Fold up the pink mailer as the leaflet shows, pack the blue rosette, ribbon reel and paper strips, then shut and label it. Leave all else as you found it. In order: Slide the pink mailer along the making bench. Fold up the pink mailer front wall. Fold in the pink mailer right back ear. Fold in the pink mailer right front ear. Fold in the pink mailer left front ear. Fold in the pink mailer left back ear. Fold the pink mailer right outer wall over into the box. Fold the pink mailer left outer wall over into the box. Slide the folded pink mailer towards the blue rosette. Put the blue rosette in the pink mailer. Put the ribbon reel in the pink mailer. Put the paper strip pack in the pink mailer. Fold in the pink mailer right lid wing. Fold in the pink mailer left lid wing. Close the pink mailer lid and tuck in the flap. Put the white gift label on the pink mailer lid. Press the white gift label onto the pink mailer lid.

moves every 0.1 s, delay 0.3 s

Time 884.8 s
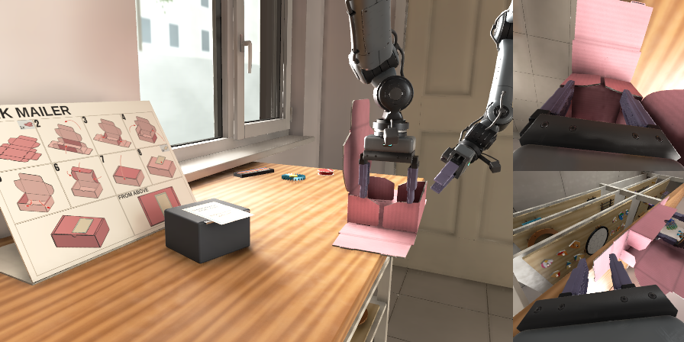C512 R632571530428559464480433429040e699457572 L572559456501600500412501547085e539454399

hold
R500500501500500500500
hold
hold
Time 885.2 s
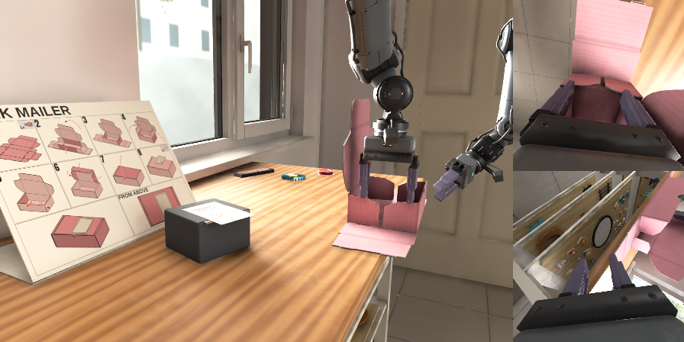C512 R635576536422555470470426440040e701463566 L572559456501600500412501547085e539454399

hold
hold
R489515497
R478528493
R470530487
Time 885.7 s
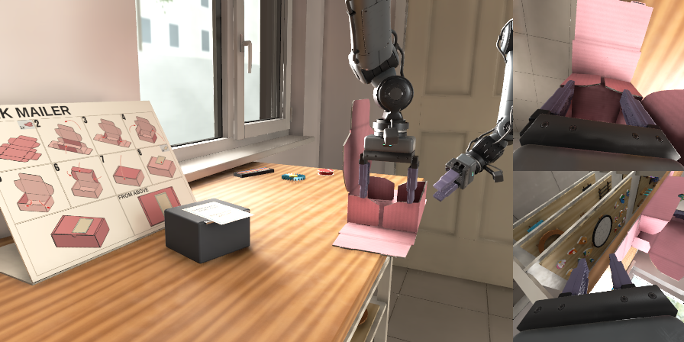C512 R635577536422555470470425440040e701463566 L572559456501600500412501547085e539454399

R471521489
R481495492501500499500e490498505
R492470496503500498500e502475523
R498459498504500498500e510466527
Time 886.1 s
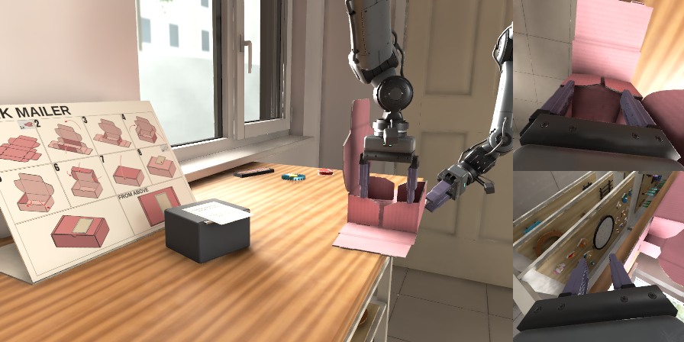C512 R627586533422554470471425440040e696473560 L572559456501600500412501547085e539454399

R496459495505500498500e510468523
R489462493507500497500
R483465492508500496500
R474471493507500496500
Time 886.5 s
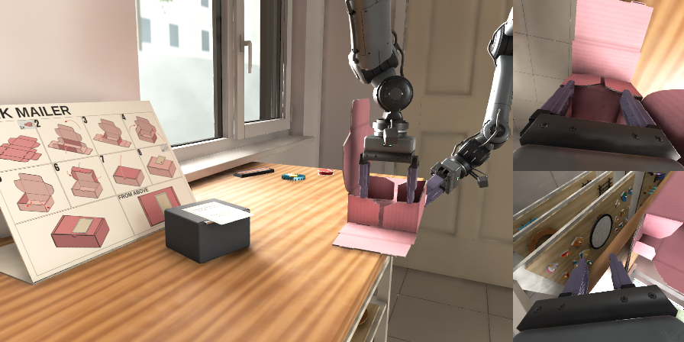C512 R622577530423557472469428438040e695466566 L572559456501600499412501547085e539454399

R467476495506500497500
R463479494506500497500
R463482491506500497500
R464485486505500498500
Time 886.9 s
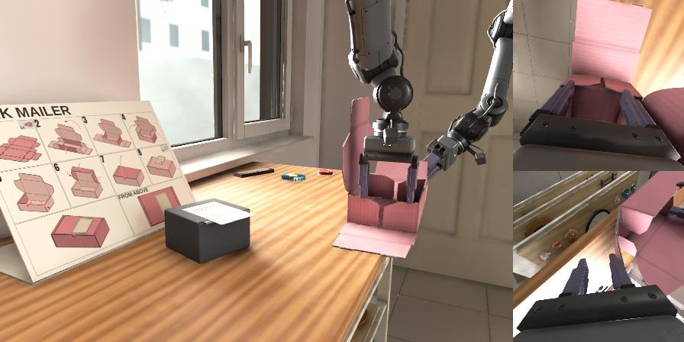C512 R614562526426564479465437430040e697456573 L571559456501600499412501547085e539454399

R466487480504500498500e476510498
R469492474504500499500e473516494
R472497472505501500500e474521489
R481507474506502499500
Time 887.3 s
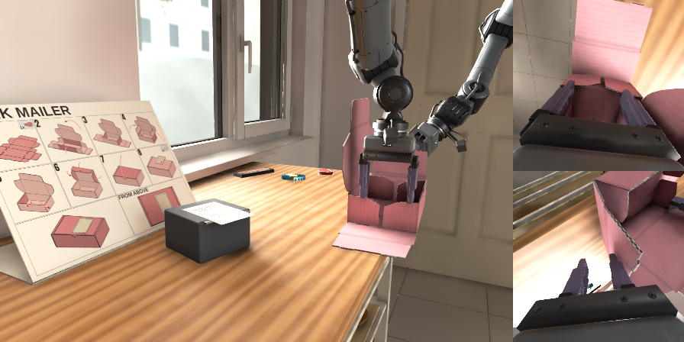C512 R598554522429569485463445425040e690457574 L572559456501600499411501547085e539454399

R488513481507502499500
R493516487509501498500
R496517491511501496500
R498518494514501496500
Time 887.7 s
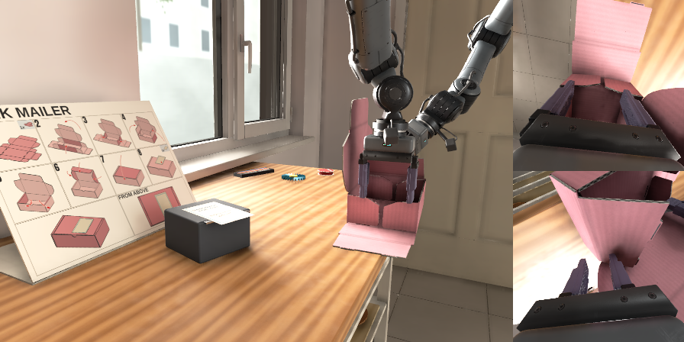C512 R587553511430571492461452422039e679465570 L571559456501600499411501546085e539454399

R500518497515501495500
R501519498515501496500e480515482
R502521499515500496500
R503519501514500496500
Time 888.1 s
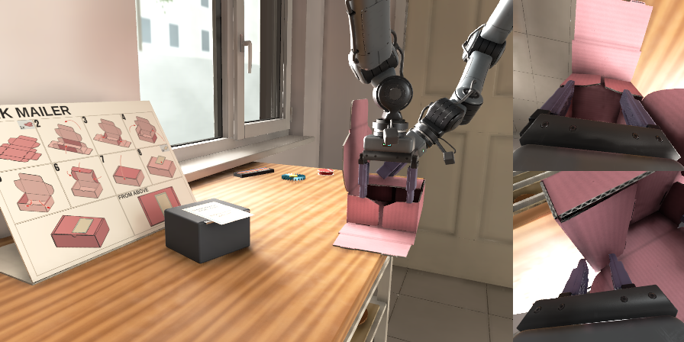C512 R584559507433574505458467415040e672474562 L572559457501600500411501546085e539454399

R504515505513500496500
R505510507513500495500
R504506507512500494500
R502503504507500496500
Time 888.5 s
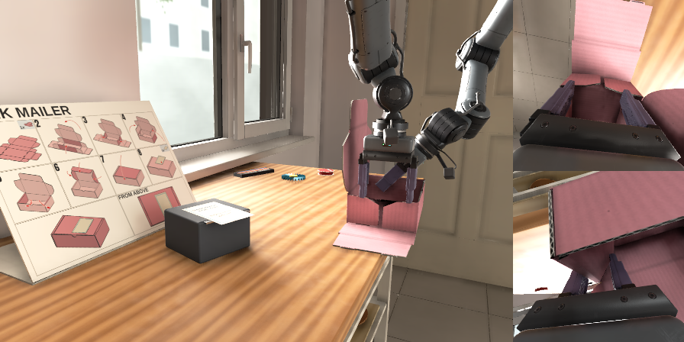C512 R584566507437575522456489411040e664480554 L571559457501600500411501546085e539454399

R501501502
R501501502501501500500
hold
hold
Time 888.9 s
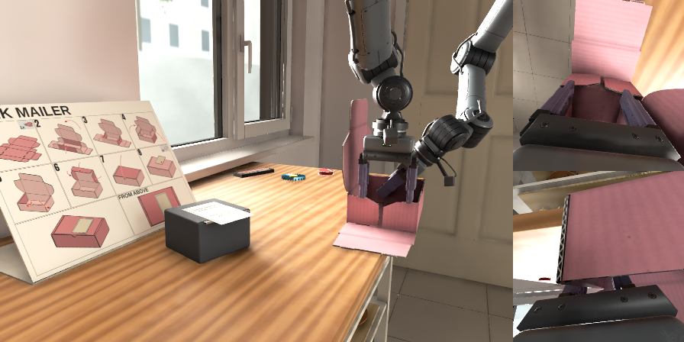C512 R586568508442574533456506410040e659482550 L571559457501600500411501546085e539454399

R501500501500500499492
hold
hold
hold
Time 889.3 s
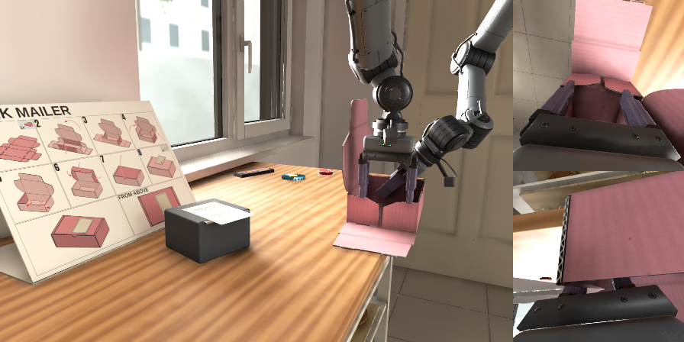C512 R586568509442574534455506411040e658482550 L571559457501600500411501546085e539454399

hold
R501501502501500500492
hold
R501501503501500500492
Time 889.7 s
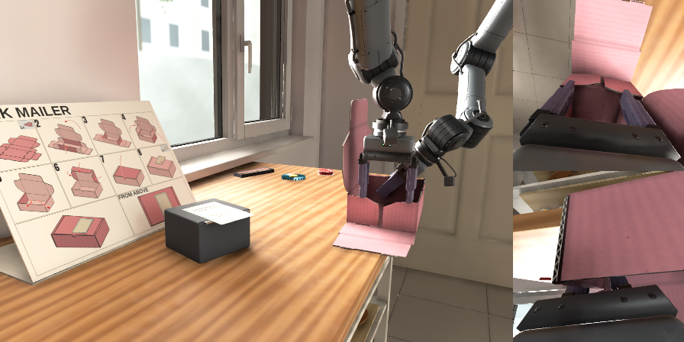C512 R586568508443575534456506411033e659482550 L571559456501600500411501547085e539454399

hold
R501501502502501499492
hold
R500502501503502498492
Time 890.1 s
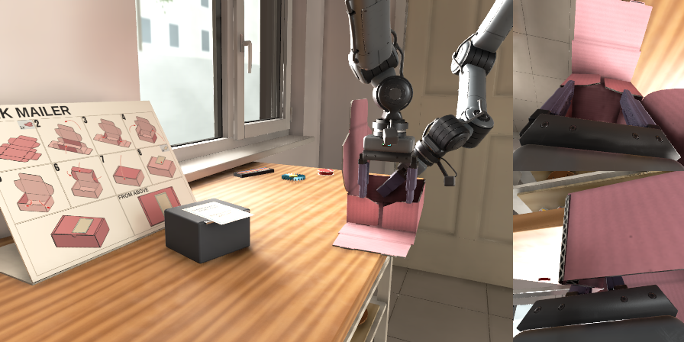C512 R586568508441574532457504410024e659482550 L571559456501600500412501547085e539454399

hold
hold
R499501499502501498492
R499501500
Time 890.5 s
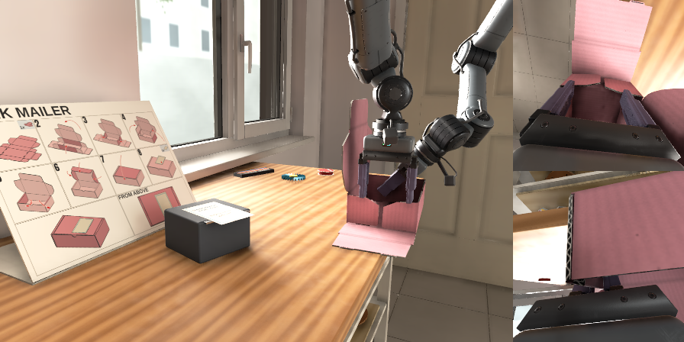C512 R586568509441574532457504410018e660482551 L571559456501600500412501547085e539454399

R499500499
R499499499502501499494
R500499500
hold
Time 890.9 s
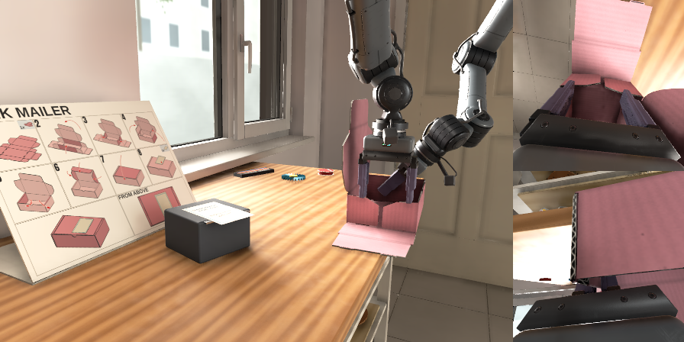C512 R586568510441574532456505410014e660481551 L571559456501600499412501547085e539454399

hold
R500506500502501499508
R500510501
R500513500
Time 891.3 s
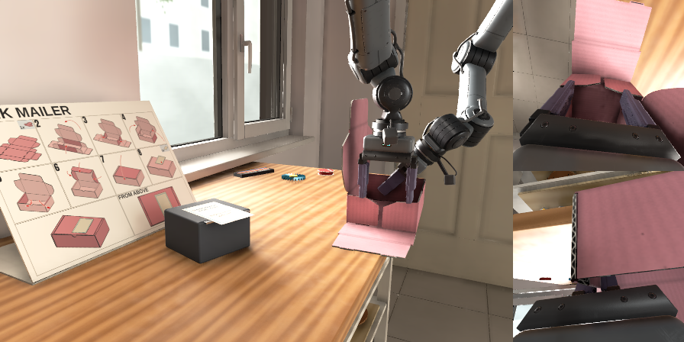C512 R586568509441574532457505410013e660481551 L571559456501600499412501547085e539454399

R500517500e494506490
R500513500502501499508
hold
R499510500
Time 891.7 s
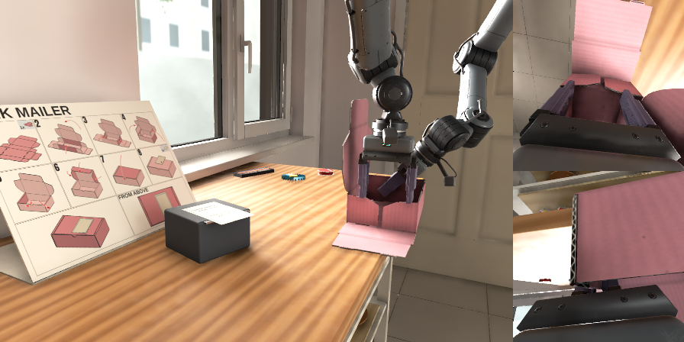C512 R586569510442575532456505410015e660482550 L571559456501600499412501547085e539454399

hold
hold
R499505500503501502504 L504493493501496498494
R499501500 L507480488503493496500
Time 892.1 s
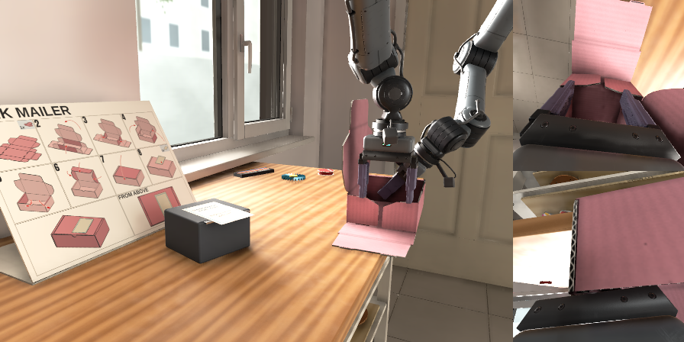C512 R587570510444576532456505410015e661482551 L571559456501600499412501547085e539454399

R498500500 L506481485506489495500
L502491486508486494500
L500499485508485493494
R500502501502500501500 L499502485508485494500
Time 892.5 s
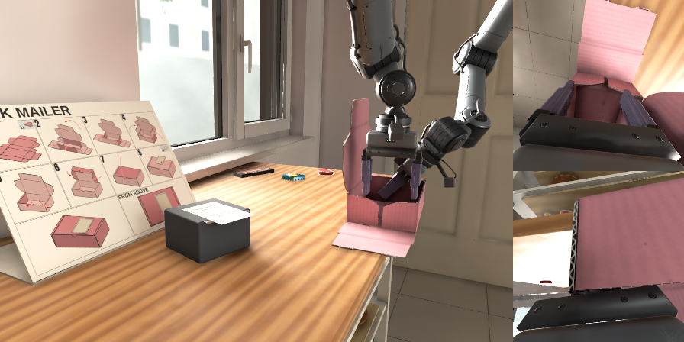C512 R587570510444576533456506410015e660482551 L573555454503600502409502542083e538453394

L500503485508485494494
L500503486508485494500
L499503487509484494494
L499503486509484494500
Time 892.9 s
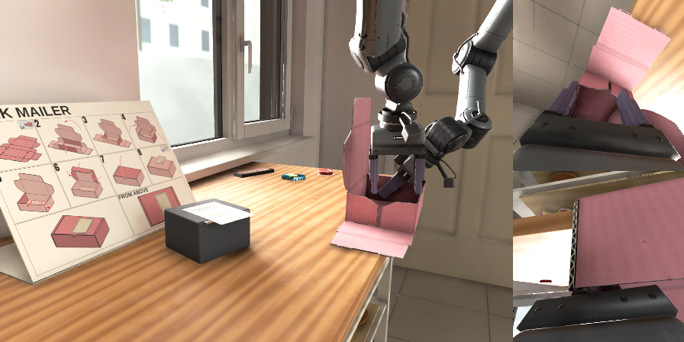C512 R586570509442575533456505410014e660482550 L573553447510598515403507522073e540451375

L499503485508485494494
L499503486508485494500
L499503486509485494494
R500503501502500500504 L498503485509485494500
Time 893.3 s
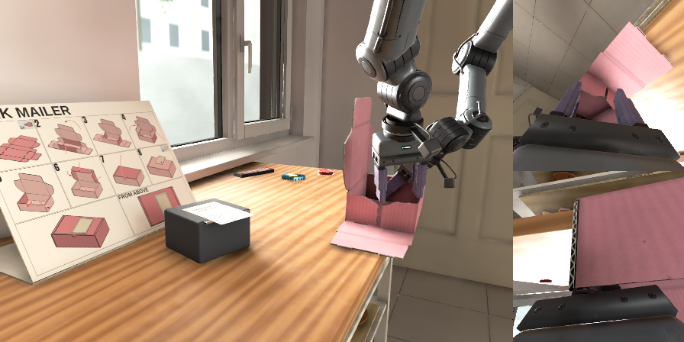C512 R586570509442575533456505410014e660482550 L573554441513594530401514499061e546449358

L498503486508485494494
L498503486508485494500
L498503486509485494500
L498504485509484494500
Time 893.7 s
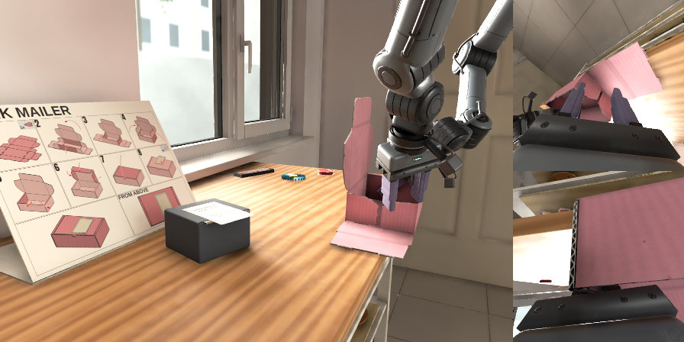C512 R586570509442575533456505410014e660482550 L572555435513588545405525479049e553445345

L498506485508484494500
L498507485508485494500
L498510484508485495497
L499512484508485495500
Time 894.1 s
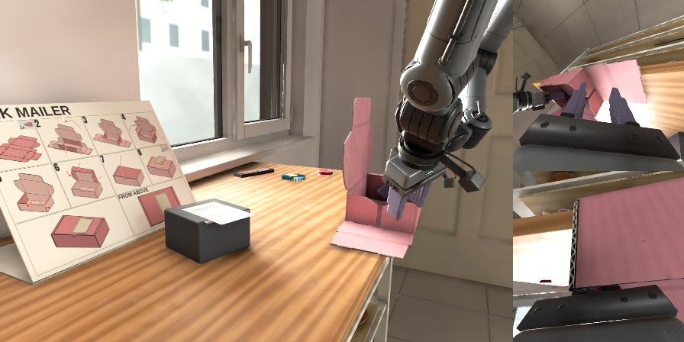C512 R586570509442575532456505410014e660482550 L571556428509581558415537462043e559443338

L499515485508485494500
L498517485508485494500e506515503
L498518484508484494500
L498517484509484494500
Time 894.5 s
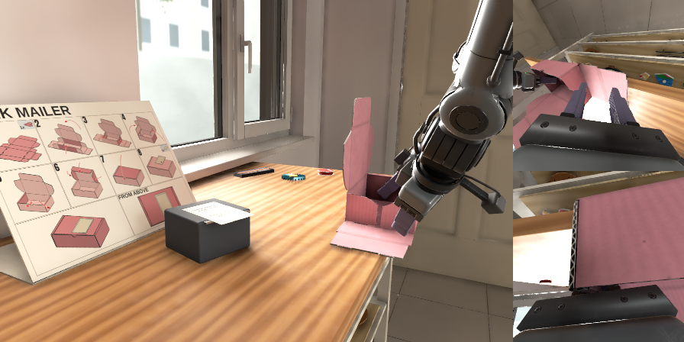C512 R586570509442575532456505410014e660482550 L570560421501573569430549449043e563445335

L499518483508485494500
L498519483508485495500
L497518483508484495500
L498517484507485495500
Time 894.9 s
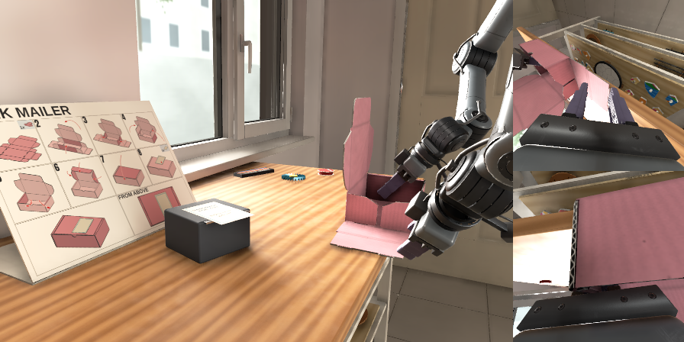C512 R586570509442575532456505410014e660482550 L569568414490564577448563441040e567452336

L499510490504491497500
L500503497502497499500
hold
hold
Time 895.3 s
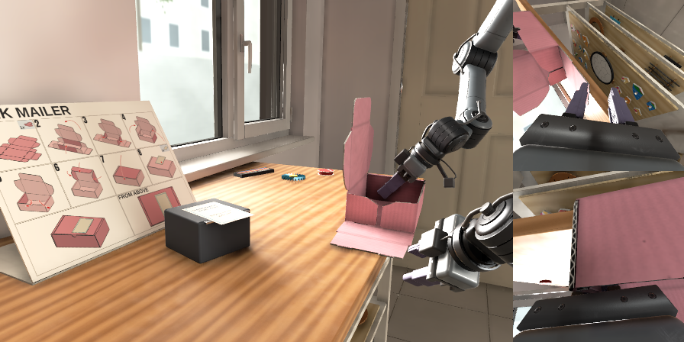C512 R586570509442575532456505410014e660482550 L568576407477556580468573440040e575463338

hold
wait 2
L496515510
L493529521
L492530530
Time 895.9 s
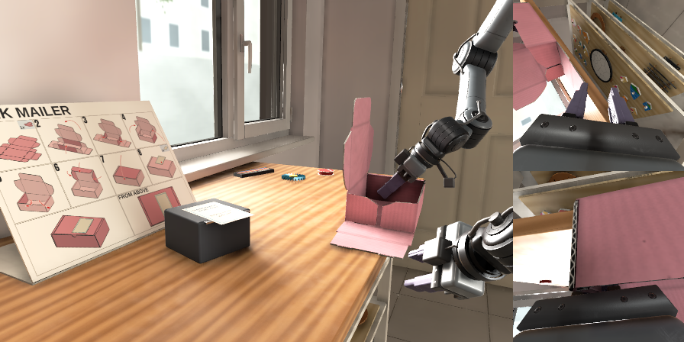C512 R586570509442575532456504410014e660482550 L568576406476554580470574440040e576464338

L491521529
L494496520498500500500e488497505
L499471509497500501500e479475486
L501460502496500502500e480466478
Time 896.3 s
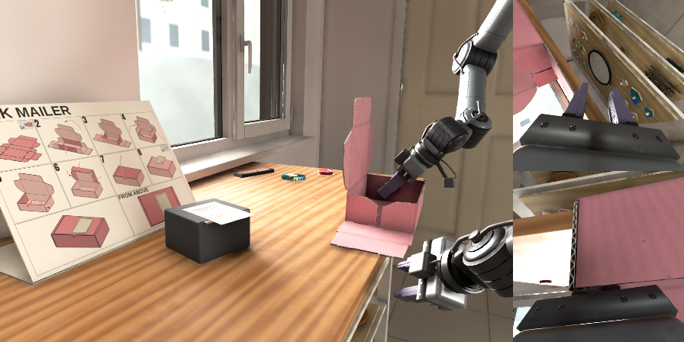C512 R586570509442575532456504410014e660482550 L566586414476554581470575441040e579473345

R500502501 L502460506495500502500
L501462512494500503500
L499464518493500504500
L494470525492500504500
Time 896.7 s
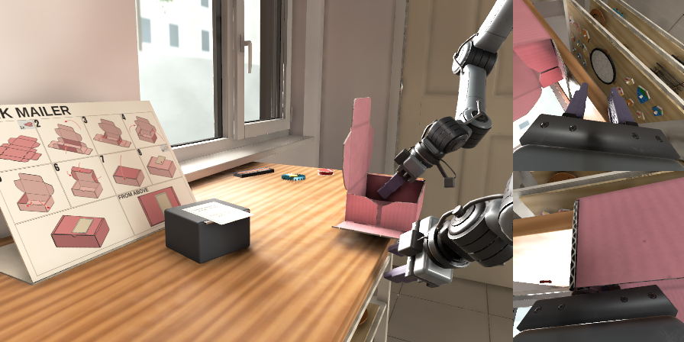C512 R586570509442575532456504410014e660482551 L564577420475557578469572438040e572466343

L489475530493500504500
L487479533494500503500
R500502501503500500500 L488482534495500502500
L491485536495500502500e488505515
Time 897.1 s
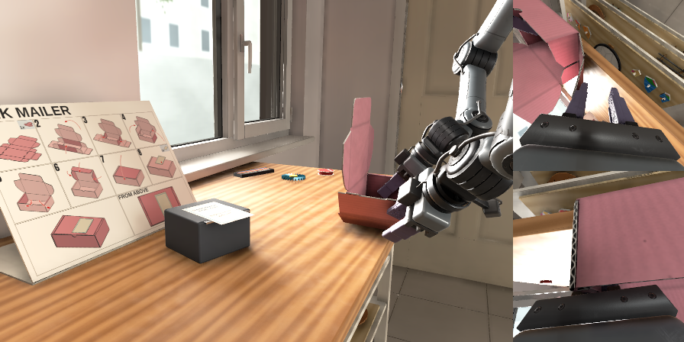C512 R586570509442575532456504411014e660482551 L564562427471564571465562430039e568456338

L496488538496500502500
L502492541497500503500
L507498539497499503500
L509506530496498504500
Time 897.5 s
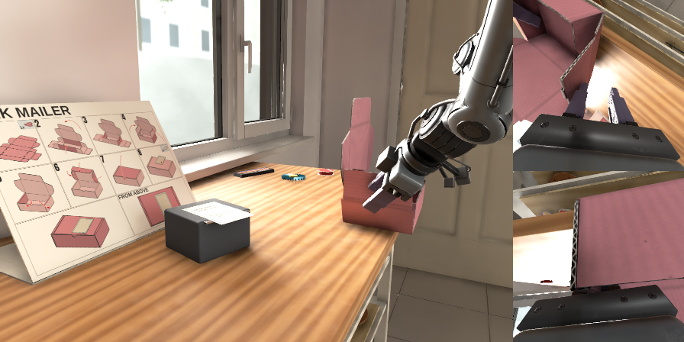C512 R586570510443575533455504411014e660482551 L559554442468569565463554425039e563456342

L508513521495499505500
L507516514493499506500
L505516509490499507500e504520524
L504518504488499508500
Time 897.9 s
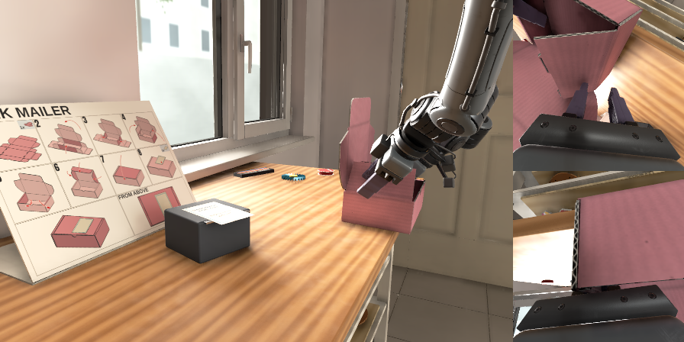C512 R586570510443575533454505411014e660482550 L561553458464571561461548421039e562466352

L502519501487499509500
L502519499487499509500
L501518498488499510500
L499516495488500509500
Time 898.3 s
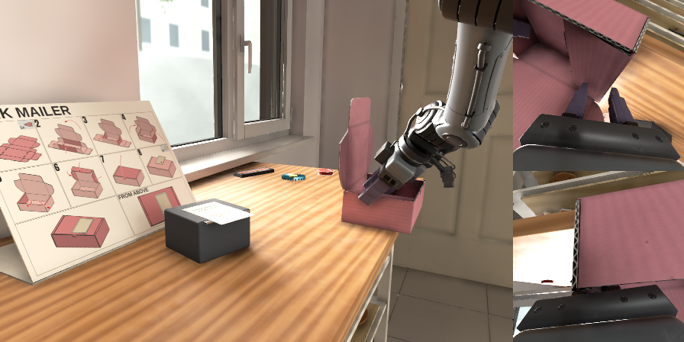C512 R586570510443575533455505411014e660482550 L563559463456574551458533415040e565475362

L498513492488500508500
L497509492488499508500e502508523
L498505494488499506500
L498502496492500504500
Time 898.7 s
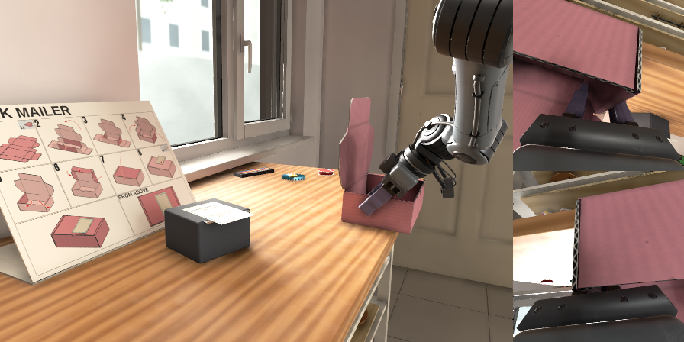C512 R586570510443575533455505411014e660482550 L563566463445575537455511411040e568482373

hold
hold
L499501499500500500492
hold
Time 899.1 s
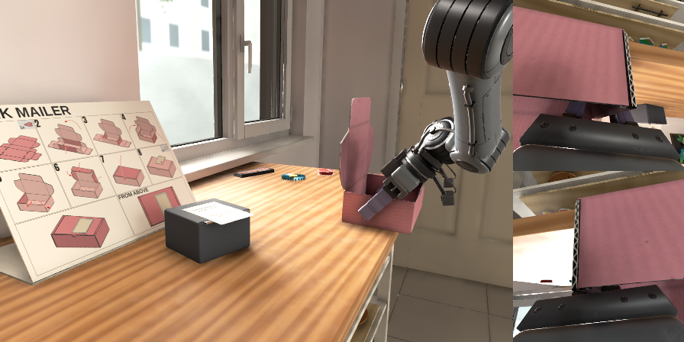C512 R586570510442575533455505411014e660482550 L562568461438574526455494411040e569485381

hold
hold
L498501497499499500492
hold
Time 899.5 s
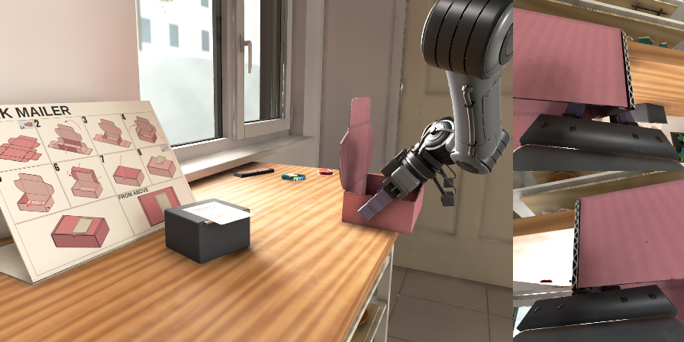C512 R586570510443575533455505411014e660482550 L562568461438574526455493411040e569485381

L498501497499499501492
L498501497498499501500
L498501498497499501492
L497500497
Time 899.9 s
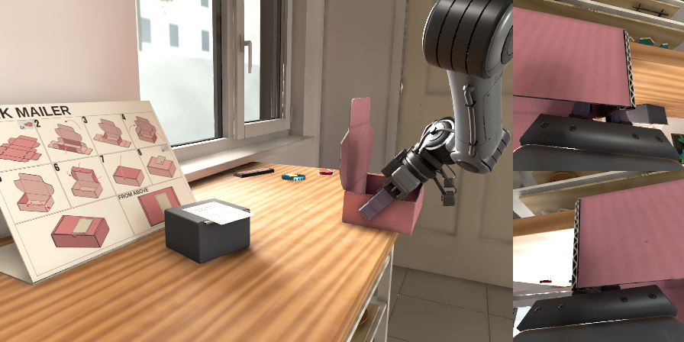C512 R586570509443575532455504411014e660482550 L562568461439574527455495411028e569485380

R501502501 L498500498497498501492
L498500498
L499500500498499501493
hold
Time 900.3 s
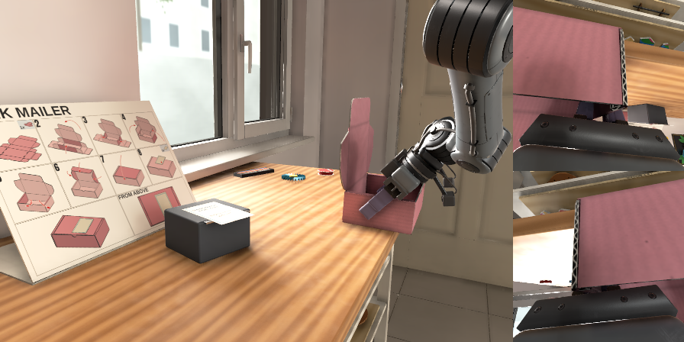C512 R586570509443575532455504411014e660482550 L562568460439574527454495411019e569484379

hold
L499505500498499500497
L500510500
L500514499498499501496
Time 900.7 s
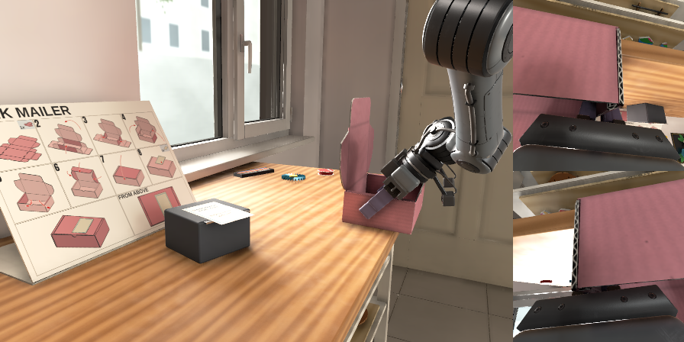C512 R586570509442575533455504411014e660482550 L562568460438574527455495411014e569484379

L500518499498499502508
L500515499498498502508
L500511499
hold
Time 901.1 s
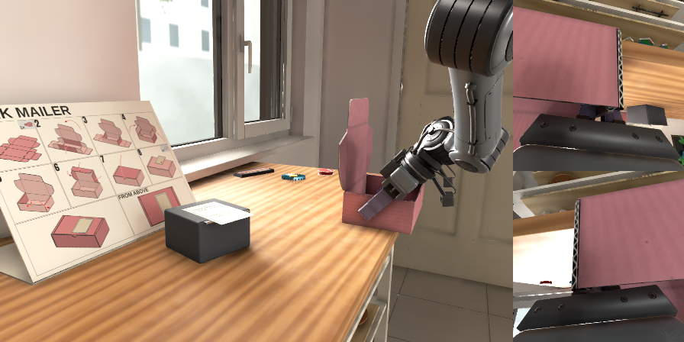C512 R586570510443576532455505411014e661482551 L562569460440575527454495411015e569484378

hold
hold
hold
R491501504 L491504504500499504504
